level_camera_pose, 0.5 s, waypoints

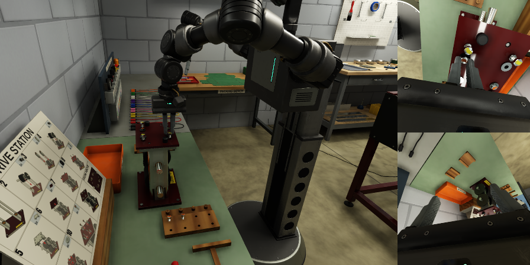R -107 272 1297, -15 88 -45, 95 0 -31, 100. L -90 368 776, 0 100 0, -97 0 -24, 12. Camera 1394, 2 43 90, 100 -4 0
R473568574485588455595500469100 L478592444500600500403500476012

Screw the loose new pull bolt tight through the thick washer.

L479592444500600500435500576022
